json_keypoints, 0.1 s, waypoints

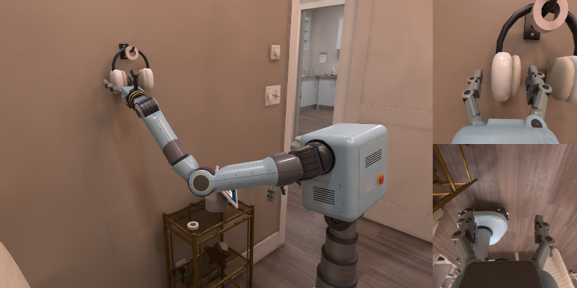R 496 -241 641, -11 0 -99, 0 -100 0, 104. L 694 571 1358, 93 1 36, 0 -100 1, 84. Camera -445 1075 1451, 71 -64 -29, -67 -74 -1
{"right": {"points": [509.4, -241.3, 760.4, 495.6, -179.1, 641.2, 495.6, -303.1, 641.1]}, "left": {"points": [581.8, 570.0, 1315.2, 694.1, 519.0, 1358.6, 693.7, 622.8, 1357.5]}}

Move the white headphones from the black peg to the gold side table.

{"right": {"points": [506.9, -241.1, 761.2, 494.7, -179.1, 641.9, 494.7, -303.1, 641.9]}, "left": {"points": [585.9, 570.8, 1311.9, 697.2, 519.1, 1356.9, 697.5, 622.9, 1355.9]}}
